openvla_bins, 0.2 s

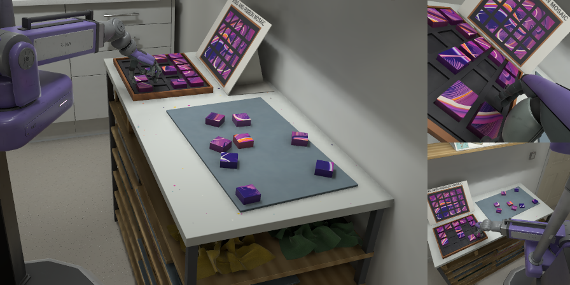R -252 -229 1906, -5 86 51, 93 -15 35, 60, tips 15 10 122, 23 85 123, 6 85 123, -8 30 73, -17 31 64. Base. Camera 827, 5 -86 -50

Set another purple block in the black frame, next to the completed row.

143 126 117 128 122 125 165 128 128 128 128 128 128 128 128 128 128 129 130 128 128 130 128 128 128
